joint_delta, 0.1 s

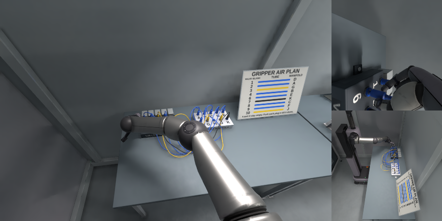R joints 85 -4 66 58 46 65 -130, 622 65 78, 20 -52 -83, 93 38 -1, 7, tips 12 26 104, 13 54 105, 6 37 53, -9 36 47. Torso joints 826. Base. Camera 132 -9 680, 69 -7 -72, -11 -99 0

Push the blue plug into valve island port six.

R508580557556552430497501t500498500i500500499m500500500r500499501
